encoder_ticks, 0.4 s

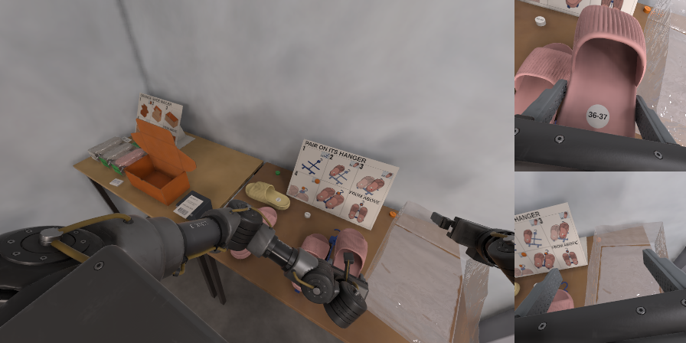R joints 72 38 -69 115 -75 -59 -37, 640 -213 1196, 82 5 -57, 6 -100 0, 110. L joints 51 5 -102 87 -6 -84 -71, 533 -26 939, 77 4 -64, 4 -100 0, 87. Torso joints 930. Base. Head 33 41. Camera 121 45 1634, 63 41 -66, 54 -84 0
2869,2480,1261,3352,1197,1378,1630,110,2631,2101,888,3037,1979,1091,1244,87,930,0,0,2048,2423,2518

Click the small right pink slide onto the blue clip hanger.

2869,2480,1261,3353,1197,1378,1631,110,2627,2071,835,2975,1999,1128,1275,70,930,0,0,2048,2423,2518
